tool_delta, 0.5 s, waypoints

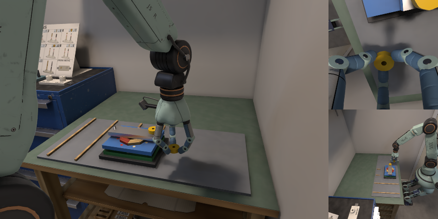R 12 334 492, 0 100 0, 85 0 53, 26, tips 0 -20 146, 19 11 146, -18 11 146. Base. Camera 417, -2 41 91, 100 4 0

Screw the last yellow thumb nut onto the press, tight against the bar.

R549476467499500392485t500511495i488492494m512492494 B500500500
